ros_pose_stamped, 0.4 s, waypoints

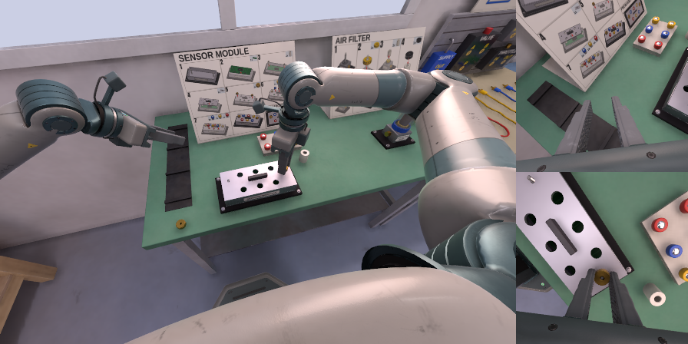R 449 -199 915, 0 0 -100, 72 -70 0, 24. L 590 101 987, 42 -51 -75, -77 -64 0, 34. Camera 127 -21 1369, 57 -17 -80, -28 -96 0
right_pose: {position: {x: 0.4492, y: -0.1990, z: 0.9152}, orientation: {x: 0.921, y: 0.390, z: 0.001, w: 0.002}}
right_gripper: {position: 0.0244}
left_pose: {position: {x: 0.5901, y: 0.1007, z: 0.9873}, orientation: {x: 0.848, y: -0.396, z: 0.318, w: 0.151}}
left_gripper: {position: 0.0338}

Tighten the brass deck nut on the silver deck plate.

right_pose: {position: {x: 0.4493, y: -0.1982, z: 0.9153}, orientation: {x: 0.998, y: -0.071, z: -0.001, w: 0.001}}
right_gripper: {position: 0.0000}
left_pose: {position: {x: 0.5900, y: 0.1006, z: 0.9879}, orientation: {x: 0.848, y: -0.396, z: 0.319, w: 0.151}}
